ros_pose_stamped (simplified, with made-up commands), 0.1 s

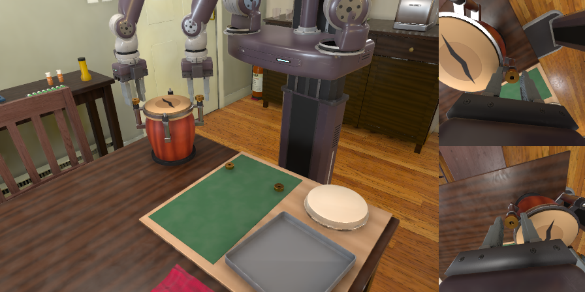R 471 -267 216, 1 0 -100, -100 -9 -1, 38. L 309 -139 213, -1 0 -100, -80 60 1, 38. Base. Camera 893 632 597, -56 -65 -51, -75 66 -3
right_pose: {position: {x: 0.4714, y: -0.2674, z: 0.2155}, orientation: {x: -0.737, y: 0.676, z: -0.003, w: 0.001}}
right_gripper: {position: 0.0382}
left_pose: {position: {x: 0.3089, y: -0.1385, z: 0.2134}, orientation: {x: 0.445, y: -0.895, z: -0.003, w: 0.001}}
left_gripper: {position: 0.0381}
base: {forward: 0.0000, left: 0.0000, turn_left: 0.000}

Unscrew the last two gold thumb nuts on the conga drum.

right_pose: {position: {x: 0.4710, y: -0.2679, z: 0.2155}, orientation: {x: -0.529, y: 0.848, z: -0.004, w: 0.004}}
left_pose: {position: {x: 0.3087, y: -0.1390, z: 0.2135}, orientation: {x: 0.190, y: -0.982, z: -0.004, w: 0.001}}
base: {forward: 0.0000, left: -0.0001, turn_left: 0.000}
